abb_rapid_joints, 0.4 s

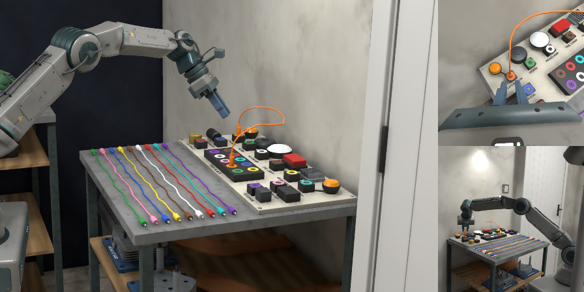R joints -35 47 5 55 -38 63 71, 707 346 95, 55 -20 -81, -35 -94 0, 18. Torso joints 372. Base. Camera 314 -1588 606, 18 94 -29, 98 -19 2
MoveAbsJ [-34.7,46.6,4.6,54.6,-37.8,62.7,70.5], vmax, fine, tool0;
g_MoveTo 17.7;
Set_torso [371.9];
Set_base [0.0,0.0,0.0];

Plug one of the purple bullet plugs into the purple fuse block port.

MoveAbsJ [-36.2,39.4,7.4,51.9,-28.3,80.0,71.6], vmax, fine, tool0;
